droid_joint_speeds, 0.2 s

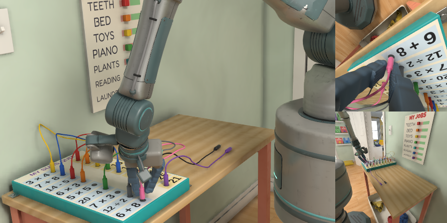R joints -31 49 111 -45 38 148, 487 153 63, 11 -44 -89, 97 24 0, 11. Torso joints 179. Base. Camera 187 1064 535, 23 -93 -29, -97 -22 -5

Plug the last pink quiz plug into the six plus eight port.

[0.00, 0.10, -0.04, -0.05, -0.04, 0.06, 1.00, -0.001, 0.000, 0.000, 0.00]
